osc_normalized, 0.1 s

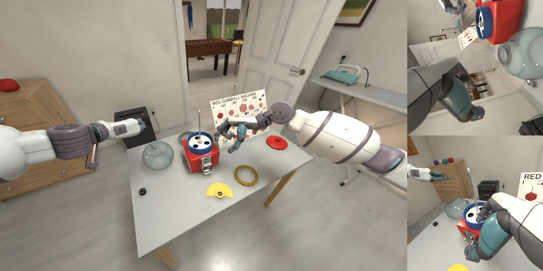R 655 -88 954, -40 53 -75, 79 61 1, 44, tips 21 13 152, 22 100 150, 9 54 93. L 719 326 1004, 84 32 -44, -37 93 -2, 34, tips 21 -21 153, 22 -95 155, 9 -54 93. Base. Head 0 41. Camera 227 0 1378, 75 0 -66, 0 -100 0

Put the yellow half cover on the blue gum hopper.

[-0.089, -0.026, -0.081, -0.006, -0.014, 0.107, 0.44, 0.004, 0.015, -0.024, 0.000, 0.000, 0.000, 0.000, 0.000, 0.000, 0.000, 0.000, 0.000, 0.000, 0.000, 0.000, 0.43, 0.000, 0.000, 0.000, 0.000, 0.000, 0.000, 0.000, 0.000, 0.000, 0.000, 0.000, 0.000, 0.000, 0.000]
